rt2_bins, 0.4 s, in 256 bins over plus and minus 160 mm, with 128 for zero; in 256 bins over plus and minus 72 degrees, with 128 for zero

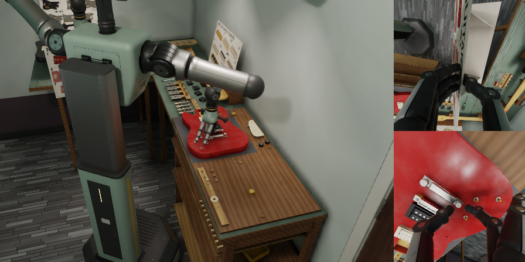R 301 -367 91, 0 0 -100, -98 21 0, 19, tips 0 -20 145, 23 100 131, 0 18 146, -23 100 131. L 433 413 402, 5 5 -100, 72 69 8, 0, tips 0 9 144, 23 -6 146, 0 -6 146, -23 -6 146. Base. Camera -1059 -747 1122, 77 26 -59, 33 -94 2

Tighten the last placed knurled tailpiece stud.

0 129 128 127 128 130 206 216 128 128 128 128 128 128 128 128 128 128 128 128 128 128 128 128 128 128 255 128 128 128 128 128 128 128 128 128 128 128 128 128 128 128
